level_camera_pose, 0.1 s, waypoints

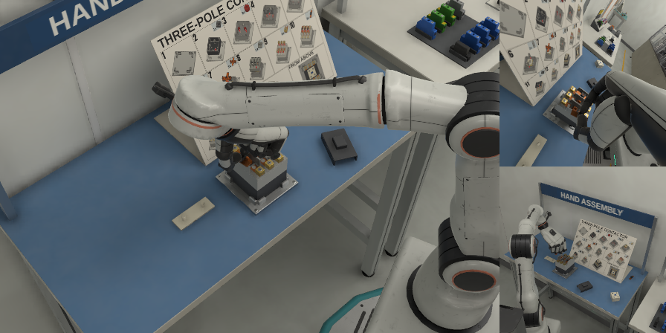R -18 981 788, -7 100 -1, 69 5 72, 0, tips 24 51 155, 26 78 157, 10 64 89, -15 61 79, -32 60 72. Base. Camera 1115, 0 79 62, 100 0 0
R496745447493600499569505572000t500500500i500500500m500500500r500500500l500500500 B500500500

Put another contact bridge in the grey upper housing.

R499749454494600501579504561000t501509496i501492496m500499501l501500500
